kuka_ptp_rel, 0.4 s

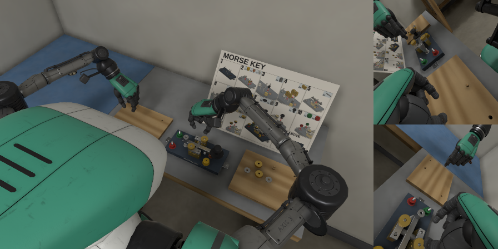R joints 94 33 -92 86 112 -57 -41, 508 -2 124, 0 0 -100, 5 100 0, 17, tips 16 25 125, 15 69 126, 7 43 74, -10 40 66, -21 39 59. L joints 87 61 -86 77 123 -79 -83, 502 300 93, 0 0 -100, 6 100 0, 15, tips 15 -25 124, 15 -68 126, 6 -43 74, -10 -40 66, -21 -39 59. Torso joints 278. Base. Camera -45 -220 849, 58 28 -77, 44 -90 1

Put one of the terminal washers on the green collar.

R: PTP_REL {A1 2.47, A2 15.48, A3 -3.27, A4 13.38, A5 -6.34, A6 5.72, A7 13.74}
R: GRIP(16.5)
L: PTP_REL {A1 -0.07, A2 -0.13, A3 -0.05, A4 -0.11, A5 -0.03, A6 0.06, A7 -0.01}
L: GRIP(15.1)
